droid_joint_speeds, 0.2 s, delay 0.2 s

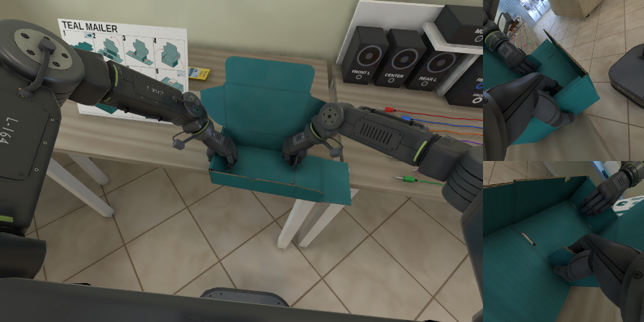R joints 68 34 -90 74 101 -56 -61, 530 -118 816, 1 -14 -99, -3 99 -14, 0, tips 15 33 104, 18 44 105, 3 42 103, -10 39 101, -21 41 91. L joints 98 22 -145 80 -13 36 86, 495 105 828, -6 8 -100, 11 99 7, 31, tips 13 -19 104, 18 -62 106, 3 -63 105, -10 -65 102, -23 -72 92. Torso joints 738. Base. Head 5 55. Camera 122 7 1397, 56 5 -82, 9 -100 0

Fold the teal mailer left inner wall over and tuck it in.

[-0.02, -0.01, 0.00, -0.02, 0.00, 0.01, -0.02, 1.00, 0.000, 0.000, 0.000, 0.000, 0.000, 0.000, 0.000, 0.000, 0.000, 0.000, 0.000, 0.000, 0.000, 0.000, 0.000, -0.08, 0.07, 0.12, -0.03, -0.20, 0.03, 0.10, 0.87, 0.000, -0.015, -0.002, 0.002, 0.008, 0.002, 0.000, 0.000, 0.000, 0.000, 0.007, 0.000, 0.000, 0.000, 0.000, 0.011, 0.000, 0.000, 0.00, 0.00, 0.00]
